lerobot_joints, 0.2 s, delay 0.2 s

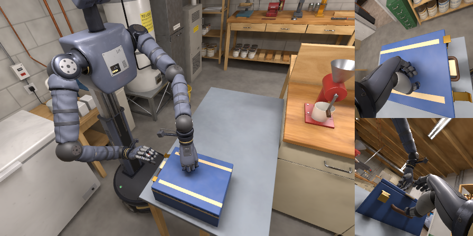R joints 25 36 -110 84 -86 -101 135, 395 -165 113, 94 9 -32, 32 3 95, 66, tips 15 6 124, 21 88 125, 4 87 125, -13 88 122, -27 89 109. L joints 65 -12 -85 41 65 -60 3, 558 -130 140, -20 26 -95, -58 75 33, 20, tips 15 -29 124, 21 -63 125, 4 -65 126, -13 -65 122, -28 -67 109. Torso joints 864. Base. Camera 856 -552 854, -46 62 -64, 84 53 -9
{"right_j1.pos": 25.5, "right_j2.pos": 36.3, "right_j3.pos": -109.5, "right_j4.pos": 84.4, "right_j5.pos": -86.3, "right_j6.pos": -100.7, "right_j7.pos": 134.8, "right_grip.pos": 69, "right_thumb_x.pos": 14.8, "right_thumb_y.pos": 6.4, "right_thumb_z.pos": 124.1, "right_index_x.pos": 21.1, "right_index_y.pos": 87.5, "right_index_z.pos": 125.5, "right_middle_x.pos": 3.8, "right_middle_y.pos": 87.5, "right_middle_z.pos": 125.1, "right_ring_x.pos": -12.8, "right_ring_y.pos": 88.0, "right_ring_z.pos": 121.7, "right_little_x.pos": -27.3, "right_little_y.pos": 89.3, "right_little_z.pos": 109.2, "left_j1.pos": 64.6, "left_j2.pos": -11.6, "left_j3.pos": -85.0, "left_j4.pos": 41.3, "left_j5.pos": 64.8, "left_j6.pos": -60.3, "left_j7.pos": 2.5, "left_grip.pos": 21, "left_thumb_x.pos": 14.7, "left_thumb_y.pos": -29.0, "left_thumb_z.pos": 124.3, "left_index_x.pos": 20.9, "left_index_y.pos": -63.2, "left_index_z.pos": 125.2, "left_middle_x.pos": 4.0, "left_middle_y.pos": -65.1, "left_middle_z.pos": 125.6, "left_ring_x.pos": -12.8, "left_ring_y.pos": -65.0, "left_ring_z.pos": 121.9, "left_little_x.pos": -27.7, "left_little_y.pos": -67.4, "left_little_z.pos": 109.2, "t1.pos": 863.8, "forward.pos": 0.0, "left.pos": 0.0, "turn_left.pos": 0.0}

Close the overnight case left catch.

{"right_j1.pos": 24.5, "right_j2.pos": 32.1, "right_j3.pos": -108.5, "right_j4.pos": 82.3, "right_j5.pos": -85.4, "right_j6.pos": -99.3, "right_j7.pos": 132.8, "right_grip.pos": 77, "right_thumb_x.pos": 14.8, "right_thumb_y.pos": 2.0, "right_thumb_z.pos": 124.1, "right_index_x.pos": 21.1, "right_index_y.pos": 90.9, "right_index_z.pos": 125.5, "right_middle_x.pos": 3.8, "right_middle_y.pos": 90.8, "right_middle_z.pos": 125.1, "right_ring_x.pos": -12.8, "right_ring_y.pos": 92.3, "right_ring_z.pos": 121.8, "right_little_x.pos": -27.4, "right_little_y.pos": 92.9, "right_little_z.pos": 108.1, "left_j1.pos": 63.3, "left_j2.pos": -13.3, "left_j3.pos": -85.5, "left_j4.pos": 37.3, "left_j5.pos": 65.3, "left_j6.pos": -60.1, "left_j7.pos": 0.4, "left_grip.pos": 37, "left_thumb_x.pos": 14.9, "left_thumb_y.pos": -28.9, "left_thumb_z.pos": 124.3, "left_index_x.pos": 23.9, "left_index_y.pos": -91.8, "left_index_z.pos": 127.2, "left_middle_x.pos": 3.9, "left_middle_y.pos": -69.6, "left_middle_z.pos": 127.3, "left_ring_x.pos": -12.9, "left_ring_y.pos": -64.9, "left_ring_z.pos": 121.9, "left_little_x.pos": -27.3, "left_little_y.pos": -67.6, "left_little_z.pos": 109.1, "t1.pos": 862.6, "forward.pos": 0.0, "left.pos": 0.0, "turn_left.pos": 0.0}
